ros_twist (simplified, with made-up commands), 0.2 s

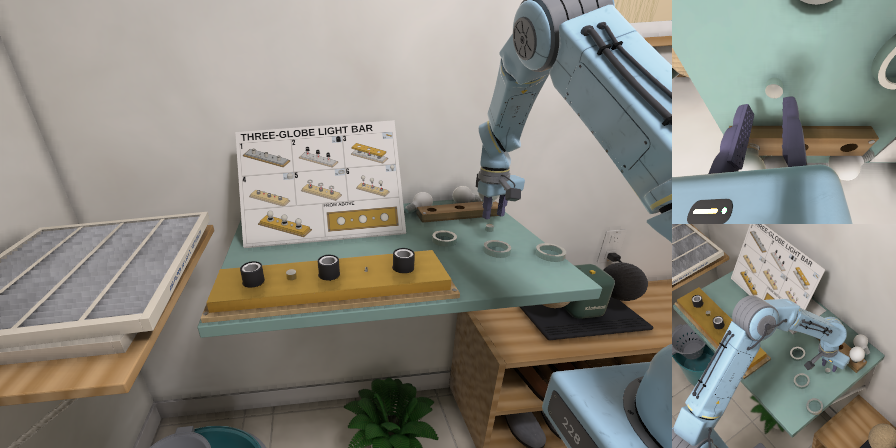R 58 -558 51, 0 0 -100, 97 22 0, 32. Camera 477 218 432, -4 -90 -43, -100 7 -6

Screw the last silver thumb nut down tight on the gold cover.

twist: {linear: {x: 0.004, y: -0.006, z: -0.094}, angular: {x: -0.01, y: -0.05, z: -0.04}}
gripper: {position: 0.032}
